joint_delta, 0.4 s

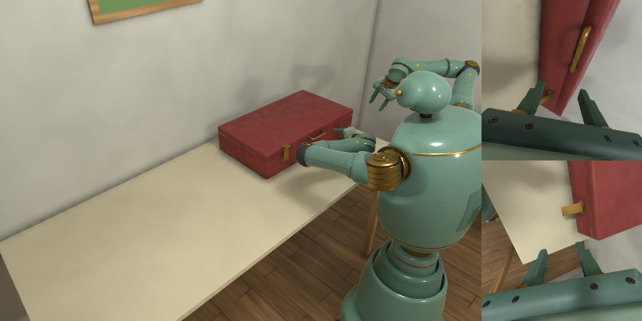R joints 150 72 -121 129 -116 97 -64, 446 -312 245, 35 1 -93, 93 0 35, 48. L joints 87 5 -102 114 37 -107 48, 494 -103 135, 87 -33 -37, 39 0 92, 58. Torso joints 256. Base. Camera -330 1157 1037, 63 -52 -57, -65 -76 -4

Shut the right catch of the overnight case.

R497558535454491620352503 L499427480403458584487500 T499 B500500500
